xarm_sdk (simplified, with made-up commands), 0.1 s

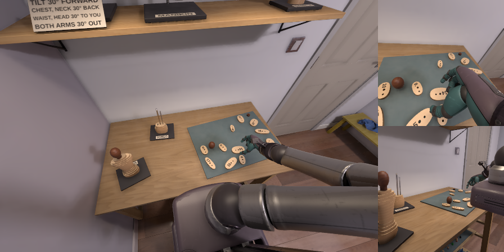R 336 -236 124, 22 40 -89, 88 -48 0, 41, tips 15 8 124, 15 85 125, 6 43 75, -10 40 67, -21 39 59. Base. Camera 14 136 806, 61 -13 -78, -21 -98 0
arm.set_servo_cartesian([336.1, -236.3, 123.6, -179.9, -26.8, 61.1])
arm.set_gripper_position(367)
arm.move_thumb(15.1, 7.9, 124.4)
arm.move_index(15.0, 85.4, 125.5)
arm.move_middle(6.4, 43.4, 74.8)
arm.move_ring(-9.8, 39.8, 66.6)
arm.move_little(-20.9, 39.4, 59.3)
base.move(0.0, 0.0, 0.0)

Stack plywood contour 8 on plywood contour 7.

arm.set_servo_cartesian([326.0, -246.0, 117.3, -179.8, -26.9, 60.5])
arm.set_gripper_position(369)
arm.move_thumb(15.2, 7.6, 124.4)
arm.move_index(15.1, 85.6, 125.5)
arm.move_middle(6.4, 43.4, 74.9)
arm.move_ring(-9.8, 39.9, 66.7)
arm.move_little(-20.7, 39.4, 59.3)
base.move(-0.1, -0.1, 0.0)
